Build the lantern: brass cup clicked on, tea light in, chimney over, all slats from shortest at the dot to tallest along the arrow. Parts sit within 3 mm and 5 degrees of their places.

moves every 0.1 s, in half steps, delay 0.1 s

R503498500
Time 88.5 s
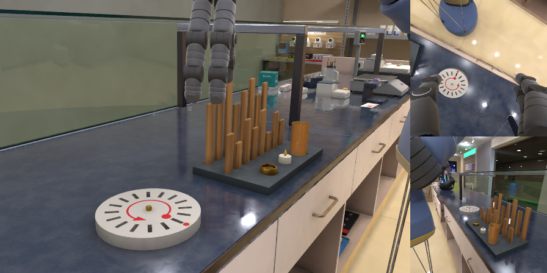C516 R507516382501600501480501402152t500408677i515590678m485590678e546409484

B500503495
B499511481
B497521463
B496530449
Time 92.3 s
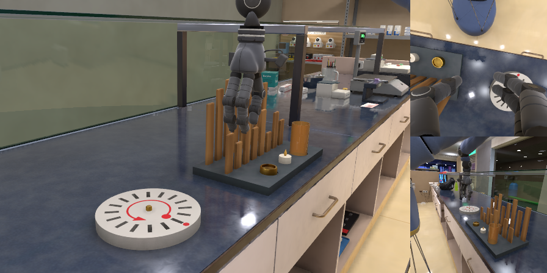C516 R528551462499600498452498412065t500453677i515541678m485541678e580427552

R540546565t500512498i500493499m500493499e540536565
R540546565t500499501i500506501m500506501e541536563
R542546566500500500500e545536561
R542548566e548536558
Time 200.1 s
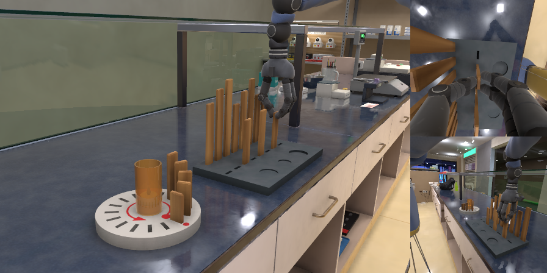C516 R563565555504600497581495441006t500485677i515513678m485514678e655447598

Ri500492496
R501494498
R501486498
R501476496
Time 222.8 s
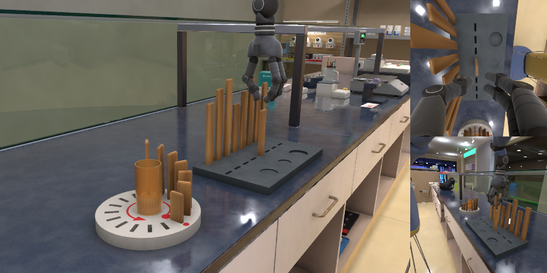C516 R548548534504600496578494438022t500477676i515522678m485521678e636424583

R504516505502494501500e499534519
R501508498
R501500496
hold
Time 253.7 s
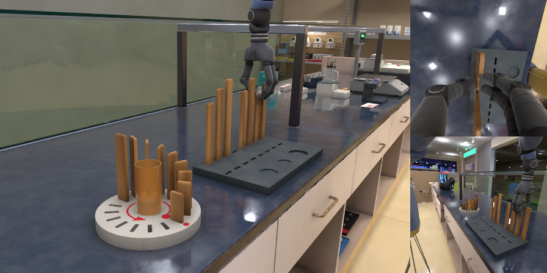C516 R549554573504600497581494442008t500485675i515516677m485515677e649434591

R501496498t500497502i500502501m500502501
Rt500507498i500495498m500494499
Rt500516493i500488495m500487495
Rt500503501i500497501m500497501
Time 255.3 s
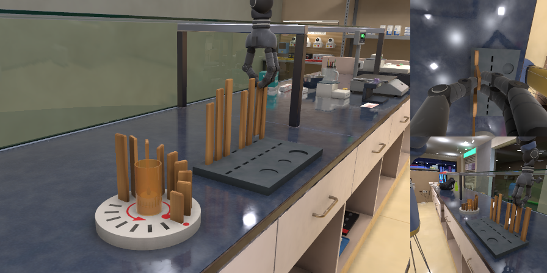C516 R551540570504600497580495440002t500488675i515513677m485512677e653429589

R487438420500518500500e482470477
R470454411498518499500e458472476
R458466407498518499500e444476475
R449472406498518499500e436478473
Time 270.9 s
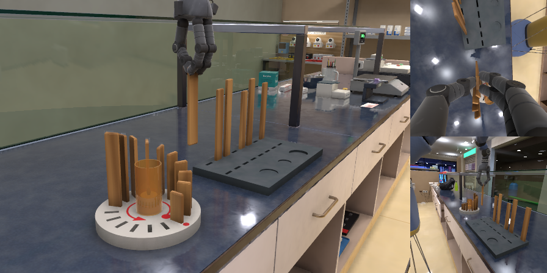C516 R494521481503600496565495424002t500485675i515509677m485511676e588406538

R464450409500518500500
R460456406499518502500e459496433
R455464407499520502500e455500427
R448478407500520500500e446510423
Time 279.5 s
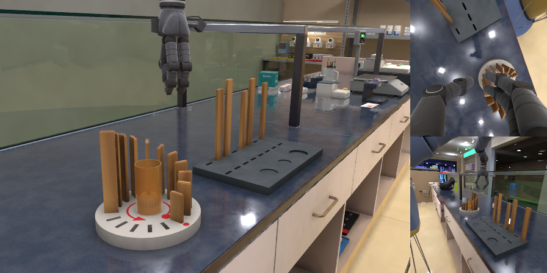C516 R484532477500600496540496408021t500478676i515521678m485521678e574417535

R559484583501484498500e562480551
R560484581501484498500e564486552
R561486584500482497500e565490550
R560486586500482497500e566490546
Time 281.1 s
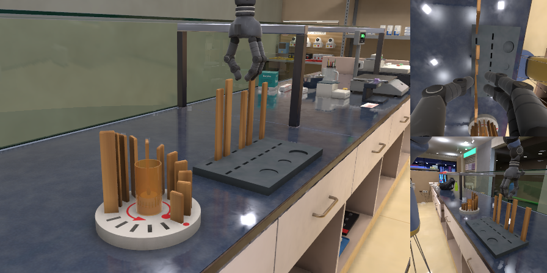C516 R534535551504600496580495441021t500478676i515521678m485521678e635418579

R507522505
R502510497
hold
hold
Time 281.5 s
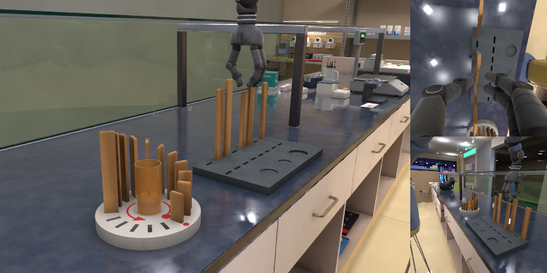C516 R536540553504600497581495441021t500478676i515521678m485521678e635421581

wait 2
R498498496
hold
R501496496
hold
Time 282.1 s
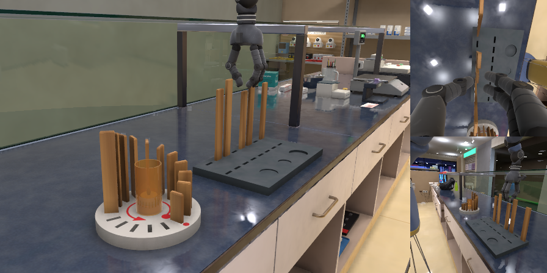C516 R535540553504600497581495441021t500478676i515521678m485521678e635421581

hold
hold
hold
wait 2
R500510497500498500500t500501500i500499500
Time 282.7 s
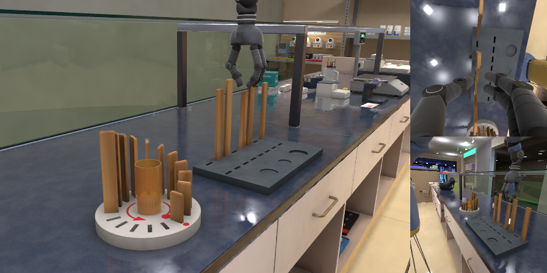C516 R536539553504600497581495441021t500478676i515521678m485521678e635421581

R497522498t500505499i500496499m500496499
R497530498t500501500i500499500m500499500
R498530496t500506498i500495499m500495499e490528515
R501520496t500500501i500499501m500499501e492526514
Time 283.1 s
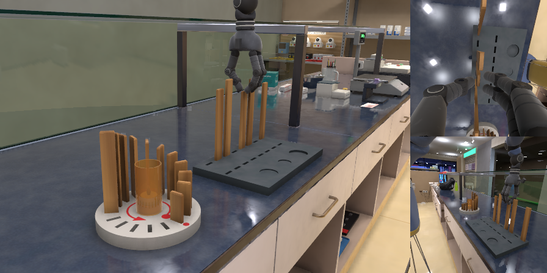C516 R535545553504600497581495442017t500480676i515519678m485520677e633424582

R501510498t500503499i500497499m500498499
R501504498t500509497i500492498m500493498
Rt500499501i500500501m500500501
Ri500502501
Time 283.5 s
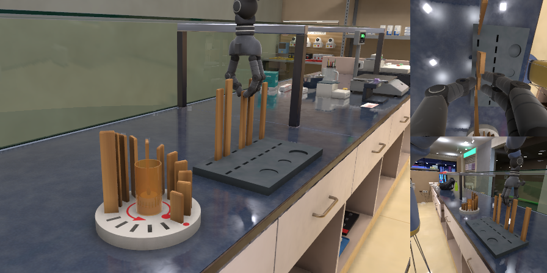C516 R535548553504600497581495442006t500486674i515514677m485515676e632427584

Rt500498501i500501500m500502501
Rt500509497i500493498m500494498
Rt500517493i500486495m500488495
Rt500502501i500497501m500496501
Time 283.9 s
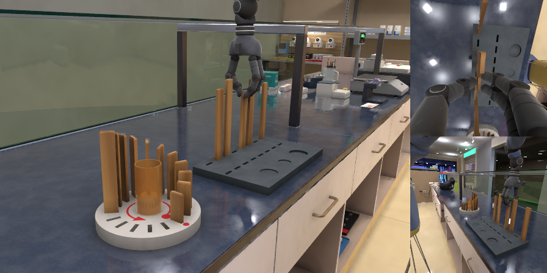C516 R535548553504600497581495442005t500486675i515514677m485515677e632427584

Rt500499500i500499500m500500501
Rt500506497i500494498m500495498
Rt500515493i500489495m500489495
Rt500516493i500488495m500489495
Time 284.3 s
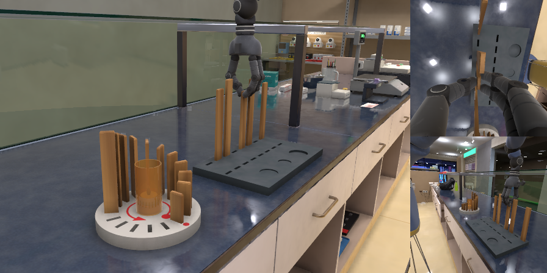C516 R535548553504600497581495442004t500486675i515513677m485513677e632427584

R501492496t500516493i500488495m500488495
R501480496i500487495
R501466496
R502452494
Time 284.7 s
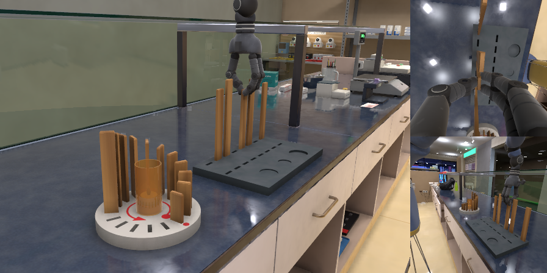C516 R535545553504600497581495442002t500488675i515512677m485513677e633426583

R502448480
R500454454500502500500
R498462426501504498500e483476479
R496470404501506498500e472476473
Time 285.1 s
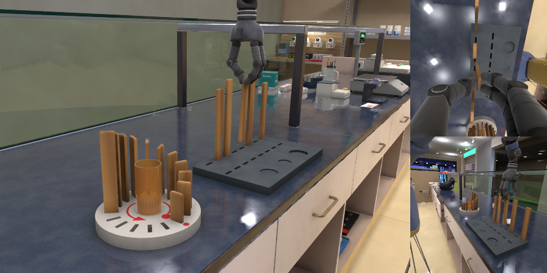C516 R535535546503600497581495441002t500488675i515512677m485513677e634422581

R491476394500506500500e464482475
R486480390498506499500e457486475
R482486390498508499500e449488472
R478490392497508500500e444492468
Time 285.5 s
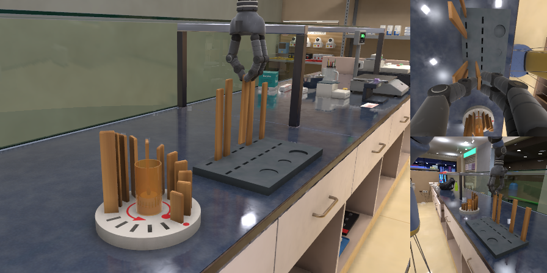C516 R532531523504600498578495437002t500488675i515512677m485513677e626416574

R476492391497506500500e441494466
R473494391497506500500e436496463
R471496392497506500500e434498459
R471496392497506500500e433498456
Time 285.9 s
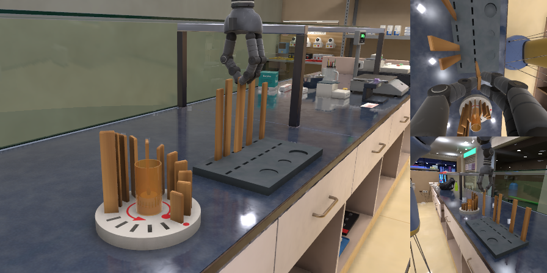C516 R527530500504600497574495433002t500488675i515512677m485513677e612413565

R472496390500506500500
R473496391500508500500
R472498393497508500500e438504449
R471498395497506500500e438504445
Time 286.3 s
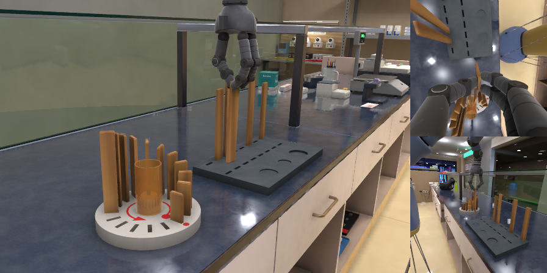C516 R520530476504600497570495429002t500488675i515512677m485513677e596411552

R471496392499506502500e436504441
R471496392499506502500e437506437
R470496393497506500500e440506432
R470498393497506500500
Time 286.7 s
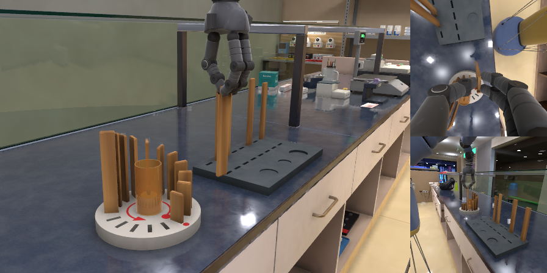C516 R513529452504600497567495426002t500488675i515512677m485513677e582411537

R467498394499506502500
R466498396500506500500
R460498397500508500500e448510417
R453498399499508502500e454510416
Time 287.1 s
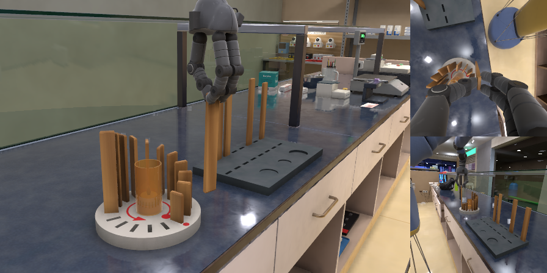C516 R505529429504600497563495423002t500488675i515512677m485513677e569413520

R443498414499506502500e456514420
R428500435499508502500e459520425
R413504464499508502500e464524436
R403508493499506502500e468526448
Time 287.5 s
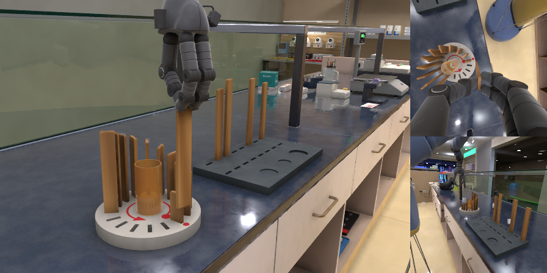C516 R490530412504600496558495419002t500488675i515512677m485513677e559415500

R397508518500506503500
R400508535500506503500
R410510542500506503500
R421514543
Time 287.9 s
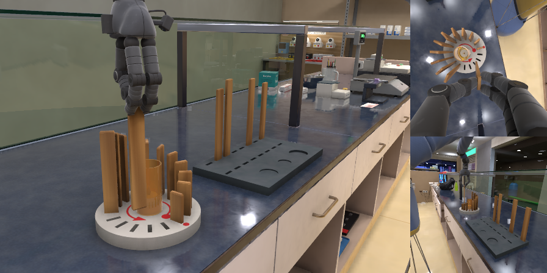C516 R468532417504600496555494416002t500488675i515512677m485513677e552420489

R438518537500502503500
R458524525500502503500
R477526516
R493522507
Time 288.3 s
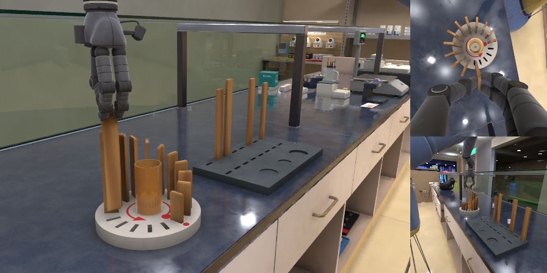C516 R456537423504600495553494415002t500488675i515512677m485513677e547427485

R499512502e497506500
R503502500
hold
hold
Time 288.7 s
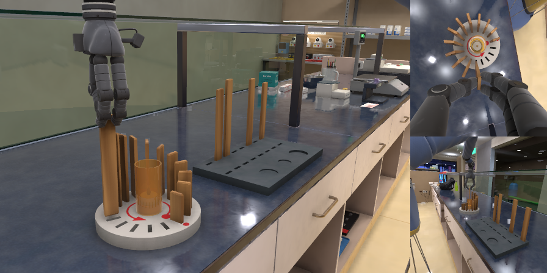C516 R455540424503600496553495415002t500488675i515512677m485513677e547428485

hold
hold
R503498500
R504498501
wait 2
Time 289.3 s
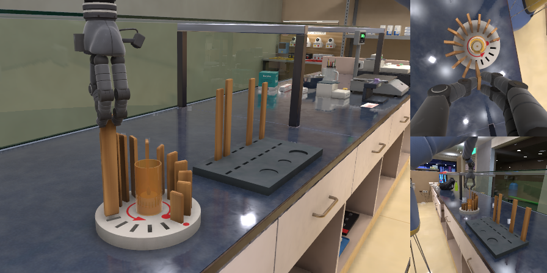C516 R455540424503600496553495415002t500488675i515512677m485513677e547428486

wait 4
R502500501500502500500
hold
R502500501500502500500
R502500501498504499500
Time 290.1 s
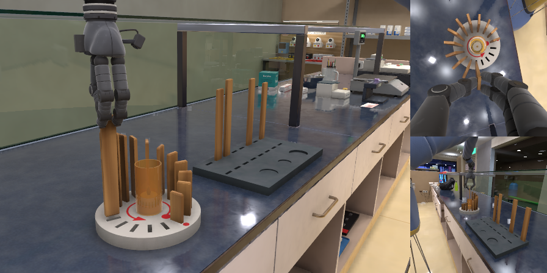C516 R455540424503600496552495415002t500488675i515512677m485513677e547428486

R503502502
hold
Rt500514494i500486494
hold
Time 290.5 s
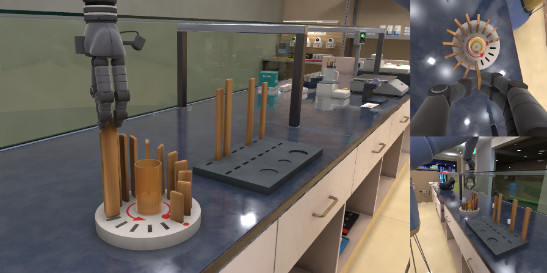C516 R455541425503600495551494414002t500488675i515512677m485513677e546429487

hold
hold
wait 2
R503498500500502500500
R503500500
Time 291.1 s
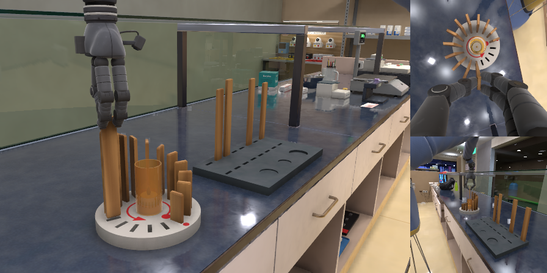C516 R455541425503600495551494414002t500488675i515512677m485513677e546429487

R502500501500502500500
R500502500
R501502498
R503504500
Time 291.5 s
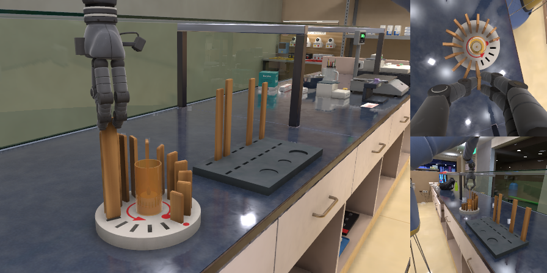C516 R455542425504600495549494413002t500488675i515512677m485513677e546430488

R503504500
R501504498
R501504498
R502506497
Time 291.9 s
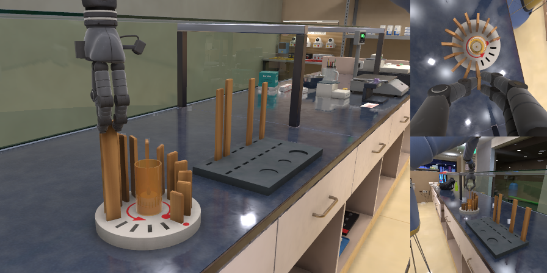C516 R455543425504600495549494413002t500488675i515512677m485513677e546430488

R504508498
R504508498
R501506498
R502506497
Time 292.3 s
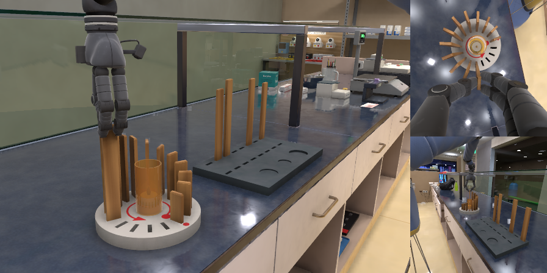C516 R455546425504600495549494413002t500488675i515512677m485513677e545432488

R502506497502500501500
R501506498
hold
R503500500
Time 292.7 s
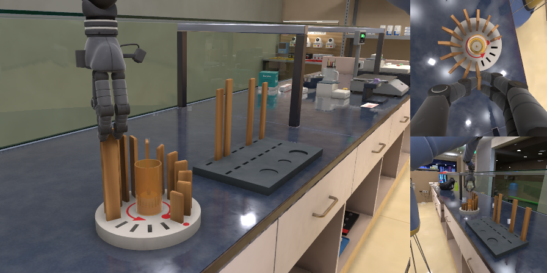C516 R455547424503600495549494413002t500488675i515512677m485513677e544433488

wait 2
R501496498t500511495i500490495m500491496
Rt500504499i500496499m500497499
R501494498t500499500i500501500m500501500
R500492497
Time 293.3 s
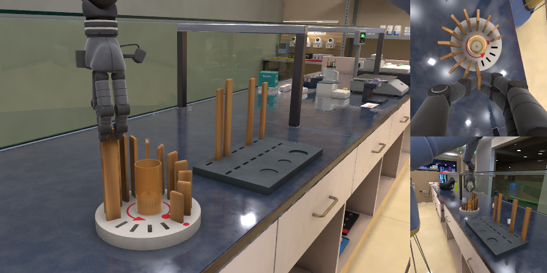C516 R455547424503600495549494413003t500487675i515512677m485513677e544433488

R498488496t500498500i500502500m500501500
R498486496t500497500i500503500m500503500
R498482496t500494500i500507500m500506500
R500478497t500493500
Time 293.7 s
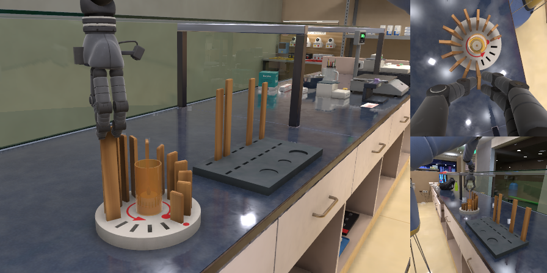C516 R454545424503600495550494413008t500485676i515515678m485515678e545432487

R502472501t500495501
R507466507t500497501
R522466532500498500500
R538468558500494500500
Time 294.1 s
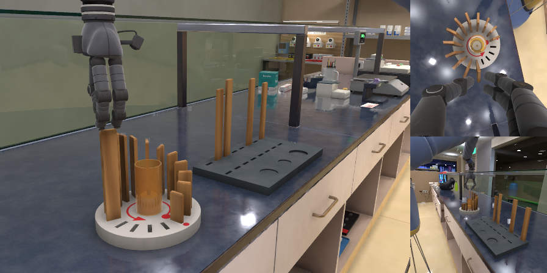C516 R454540425503600495549495413020t500478676i515521678m485521678e546429486

R550472579500494500500e536466574
R557478589500494497500e543468581
R560484593500492497500t500499500e545474585
R558486592501492498500e546478584
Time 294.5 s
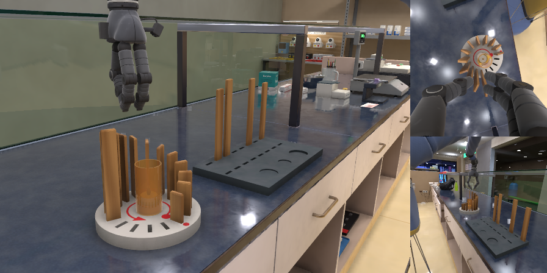C516 R464534441503600495553494415021t500478676i515521678m485521678e555421503

R556486591501494498500e549480580
R558488592501494498500e551482577
R558488592501492498500e553484574
R557488589501492498500e557484569
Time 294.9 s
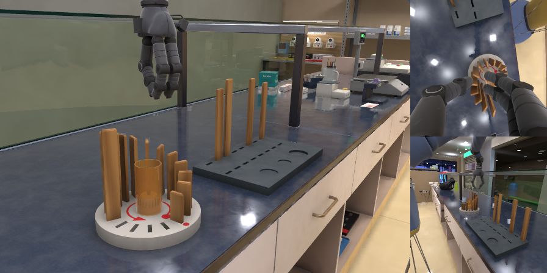C516 R477532462503600496558495419022t500477676i515521678m485521678e567416522

R557488589501492498500e559486566
R556488591501494498500e560488564
R556488591501494498500e561488562
R556488591501492498500e564490559
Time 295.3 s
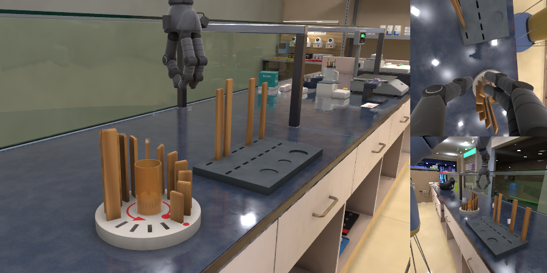C516 R490530483503600496562494422022t500477676i515521678m485521678e582412538

R557488589500492500500e566490556
R557490589501494498500e568492553
R557488589503494500500e566494549
R557490589503492500500e567498547
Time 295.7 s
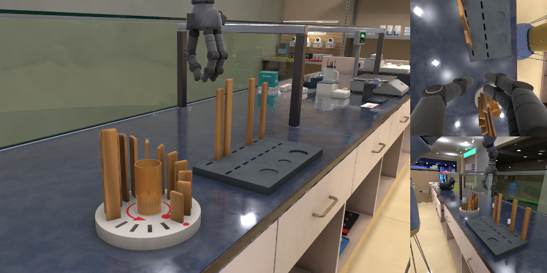C516 R503528504503600495567494426022t500477676i515521678m485521678e598409552

R557490589501492498500e568498545
R559494590501494498500
R559494590501494498500e567528561
R560496588501492498500e566534563
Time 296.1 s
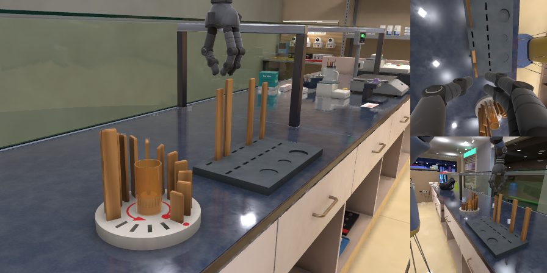C516 R516526524503600496571495429022t500477676i515521678m485521678e615409563

R562500590503492500500e569522548
R561500587503494500500e570512536
R564502583501494498500e569514534
R563504585501492498500e568514533
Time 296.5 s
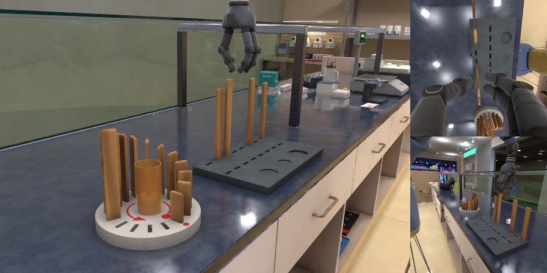C516 R530527545503600496575495433022t500477676i515521678m485521678e632414574

R564508586503492500500e566518531
R564508586503494500500e565520529
R563512585503494500500e562522526
R559514583503494500500e557524523
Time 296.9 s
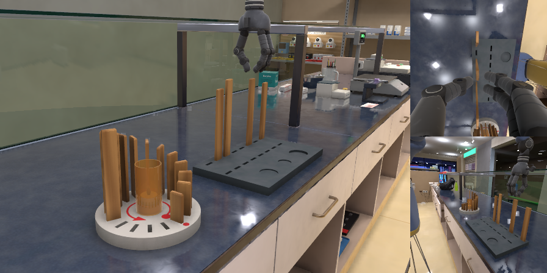C516 R544529565503600496578495438022t500477676i515521678m485521678e648418581

R553518571501494498500e546526522
R541520553501494498500e533524518
R523522530e514518512
R508520510
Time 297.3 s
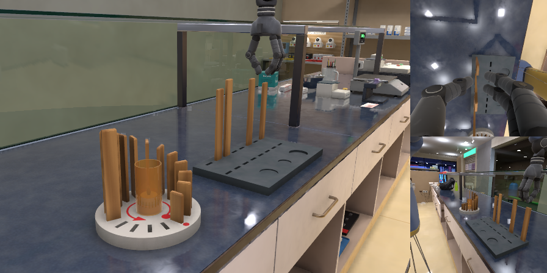C516 R556533581504600496581495442022t500477676i515521678m485521678e660423586

R501510498
hold
R502496497
hold
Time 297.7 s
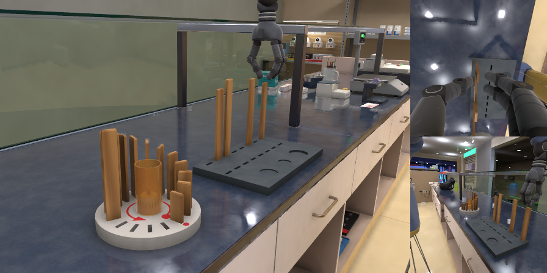C516 R556536583504600497581495442022t500477676i515521678m485521678e660424587

hold
hold
R498496496
hold
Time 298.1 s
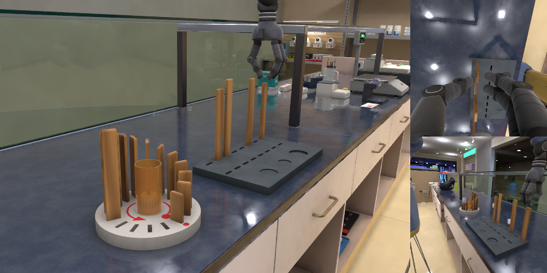C516 R557536583504600497581495442022t500477676i515521678m485521678e660424587

R499496494
hold
hold
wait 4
R501508498t500502500i500499500
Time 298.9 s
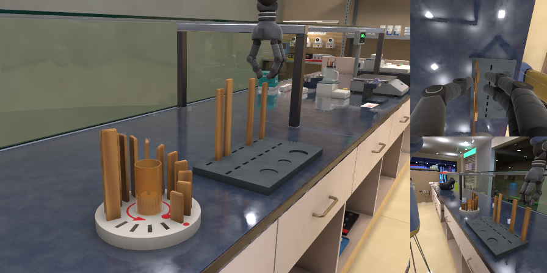C516 R556536582504600497581495442022t500477676i515521678m485521678e660424587

R501522498t500506498i500496499m500496499
R501528496t500502499i500499500m500499500
R501528496t500507498i500495499m500494499
R501520496t500499501i500501501m500501501
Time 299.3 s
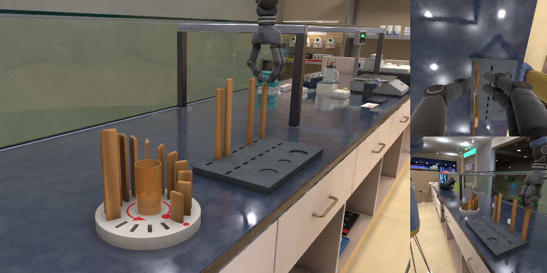C516 R556541582504600497581495442016t500481675i515519677m485519677e659426588

R501510496t500505499i500496499m500496499e498522513
R501502498t500498502i500501501m500501501
Rt500504499i500496499m500497499
Rt500497501i500501501m500501501
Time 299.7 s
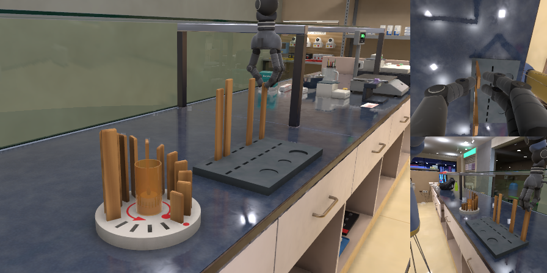C516 R556544582504600497581495442011t500483675i515517677m485517677e659429590

R501496496t500502501i500497501m500497501
Rt500502501i500497501m500497501
Ri500495500m500496500
Rt500505500i500494500m500495500
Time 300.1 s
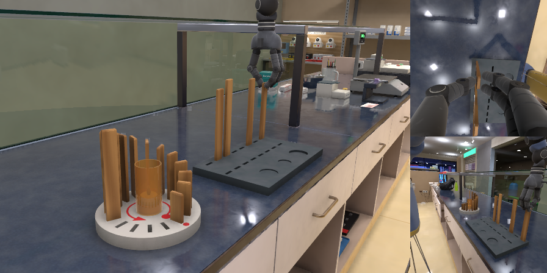C516 R556544582504600497581495442009t500484677i515515678m485515678e659429590

Rt500500501i500494500m500495500
Rt500503499i500498499m500498499
Rt500510495i500493496m500493496
Rt500518491i500489494m500489494
